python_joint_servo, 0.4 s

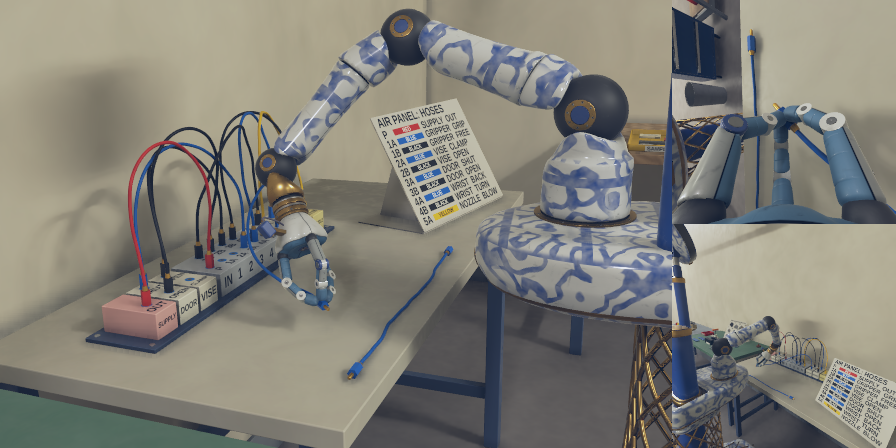R joints 19 65 30 84 3 63 44, 477 132 61, -44 49 -75, 56 -51 -66, 3, tips 0 -6 142, 11 2 144, -11 2 144. Torso joints 596. Base. Camera 110 1279 530, 27 -92 -27, -96 -27 -3
arm.servo_j([0.327, 1.135, 0.531, 1.470, 0.057, 1.103, 0.764])
arm.gripper.move(0.003)
arm.move_thumb(0.000, -0.006, 0.142)
arm.move_index(0.011, 0.002, 0.144)
arm.move_middle(-0.011, 0.002, 0.144)
torso.move(0.596)
base.move(0.000, 0.000, 0.000)

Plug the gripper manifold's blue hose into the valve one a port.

arm.servo_j([0.362, 0.929, 0.548, 1.628, -0.001, 0.924, 0.691])
arm.gripper.move(0.008)
arm.move_thumb(0.000, 0.006, 0.135)
arm.move_index(-0.014, -0.006, 0.127)
arm.move_middle(0.014, -0.007, 0.127)
